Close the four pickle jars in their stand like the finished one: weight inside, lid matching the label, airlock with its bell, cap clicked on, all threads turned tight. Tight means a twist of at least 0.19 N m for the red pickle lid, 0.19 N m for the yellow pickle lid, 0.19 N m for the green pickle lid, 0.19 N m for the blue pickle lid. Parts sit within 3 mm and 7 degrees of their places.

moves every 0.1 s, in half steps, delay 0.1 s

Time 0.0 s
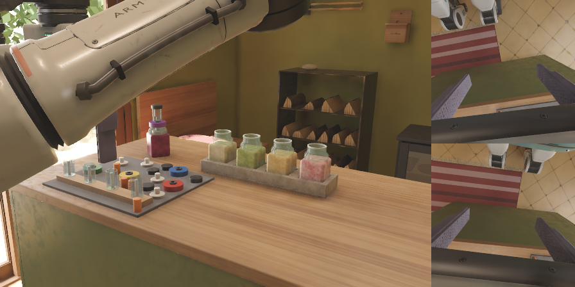C516 R450546394500600500419500558128e511491352 L400554436500600500419500558128e326476443

hold
R500494500 L500494500
R500480500e500482500 L500480500e500482500
R500464500e500464500 L500464500e500464500
R500456500e500456500 L500456500e500456500
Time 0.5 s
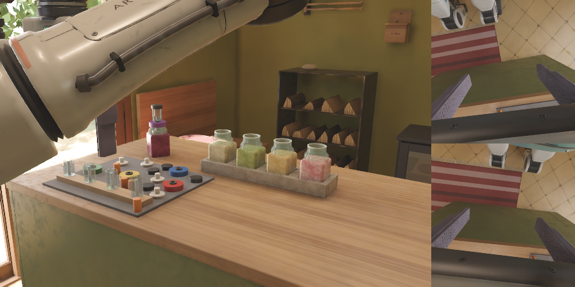C516 R450542394500600500419500558128e511489352 L400551436500600500419500558128e326474443

R500458500e500458500 L500458500e500458500
R500468500e502462501 L500468500e501462503
R500484500 L500484500e501478503
hold
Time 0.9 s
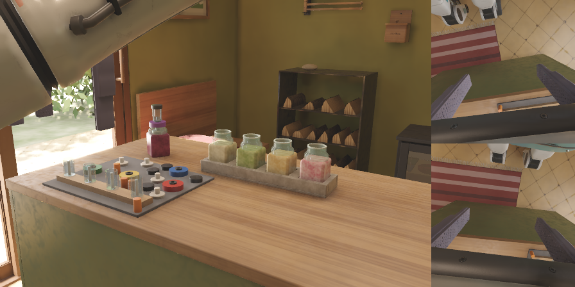C516 R450534394500600500419500558128e511480352 L400542436500600500419500558128e326465443

hold
hold
hold
hold
B503500505
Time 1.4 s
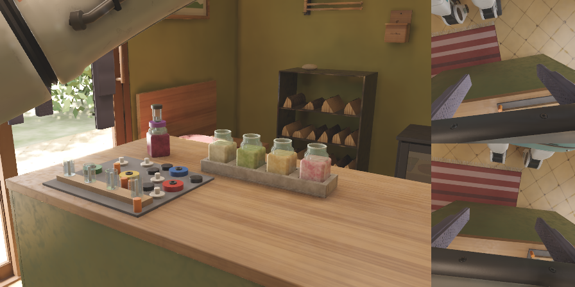C516 R450534394500600500419500558128e511479352 L400543436500600500419500558128e326464443

B509500517
B517500531
B525501544
L499500502 B531502554
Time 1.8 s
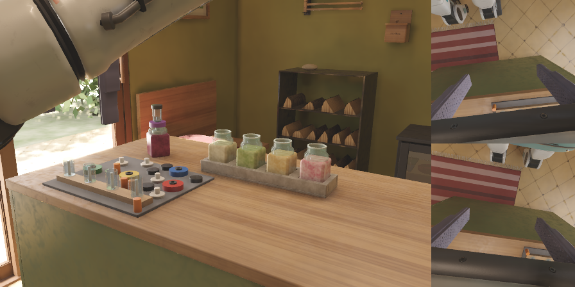C516 R450534402500600500415500553128e513479361 L397542440500600500415500553128e323464443

R499500504 L497500501 B535502563
B538502569
B540503572
B541503572
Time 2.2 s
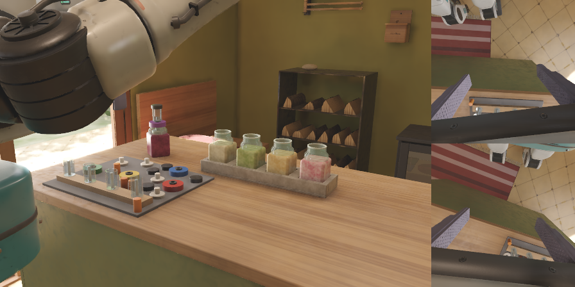C516 R445534426500600500406500535128e515479396 L385542453500600500406500535128e313465441

B539503570
B536502565
R499500497 B532502557
B526501547
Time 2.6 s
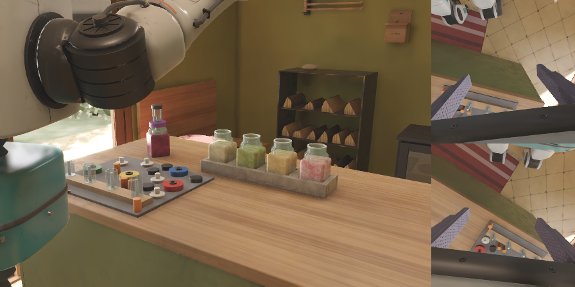C516 R435534449500600500401500515128e509479436 L371542464500600500401500515128e303465437

R501500498 B519501536
L501500498 B512500523
B505500510
R503500499 L503500499 B503500509
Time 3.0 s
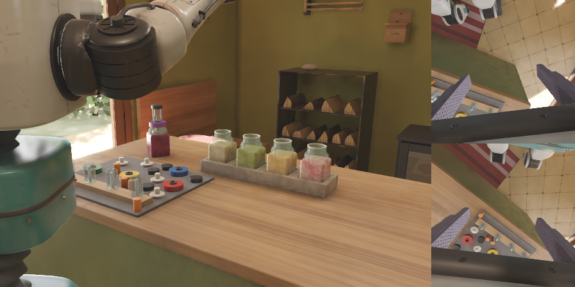C516 R428534459500600500400501505128e502479456 L363543467500600500400500505128e297465433

B506500522
B510500539
R497500503 L497500503 B514501552
B517501561
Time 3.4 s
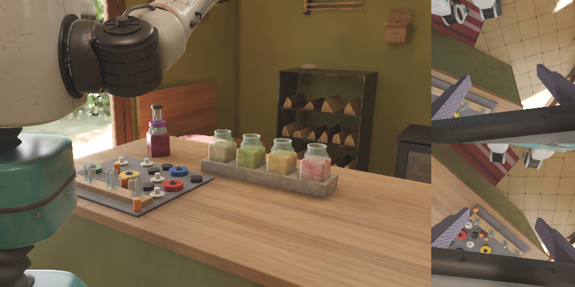C516 R422535463500600500400500497128e498479465 L357543466500600500400500497128e295464428

L498500499 B519501567
B519501568
B518501564
B515501557
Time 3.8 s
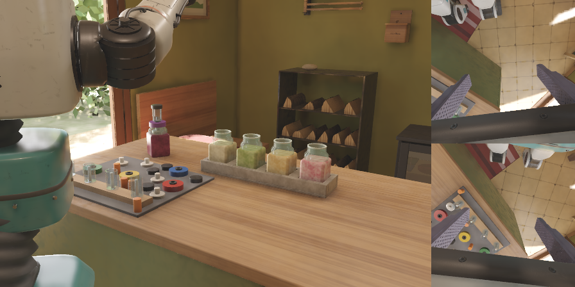C516 R406534473500600500403500477128e480479489 L341543462500600500403500477128e288465413

B512500546
B508500531
B504500515
L504500501
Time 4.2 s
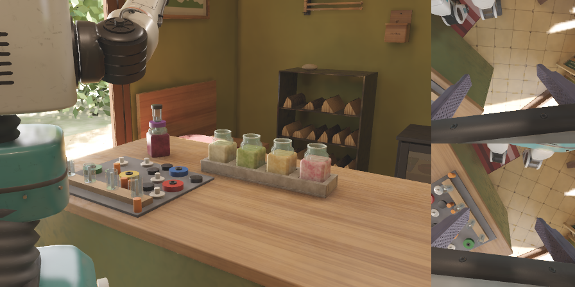C516 R395534477501600500406500465128e464479504 L332543458500600500406500465128e285465400

hold
hold
hold
R516506510500512500460
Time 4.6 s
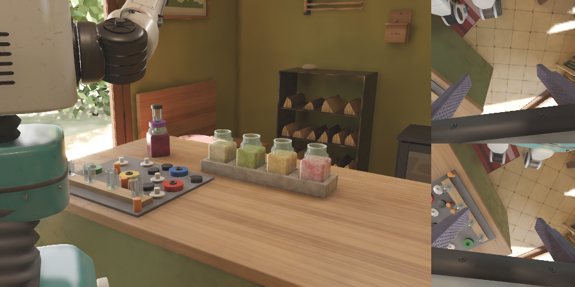C516 R395534476500600500406500465128e464479504 L333543458500600500406500465128e285464400

R533512520500522500460
R544518526500528500460
R545520529500532500500
R547522530500534500460
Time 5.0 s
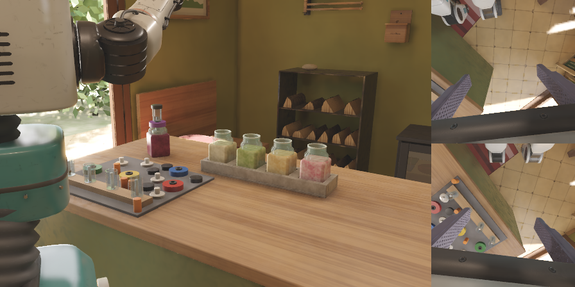C516 R402537481500600500402500481114e471481504 L333543458500600500406500465128e285464400

R547524530500534500460
R547524530500532500460e555516488
R547524530501532498460e554514486
R545524529501532498460
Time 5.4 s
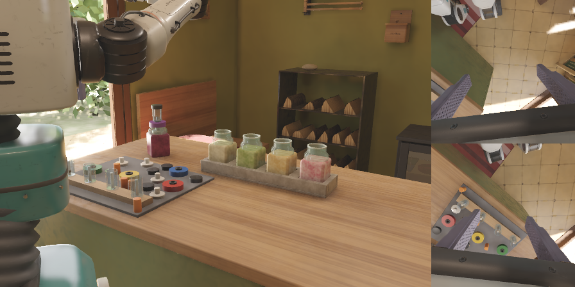C516 R412543487499600500400499507080e484486502 L333543458500600500406500465128e285464400

R545524529500534500467
R547526530500534500500
R547526530501532498500
R545524527501532498500
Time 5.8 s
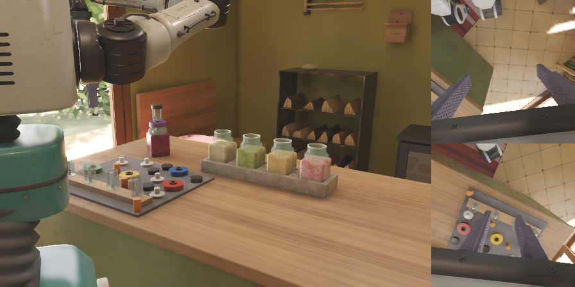C516 R423548494499600500405500532037e496491499 L333543458500600500406500465128e285464400

R545524527500534500500
R545526529500532500500
R542524526501530498500
R526514516501518498500
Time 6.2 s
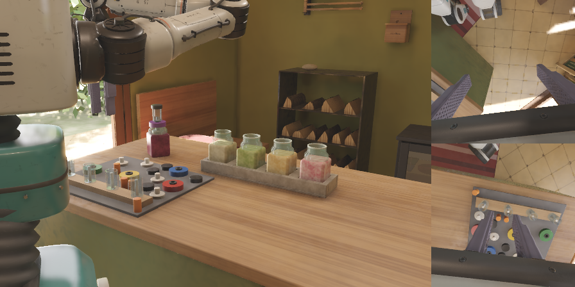C516 R433554500500600500416500554036e506497494 L333543458500600500406500465128e285464400

hold
R499500502500500500500
hold
R502502501
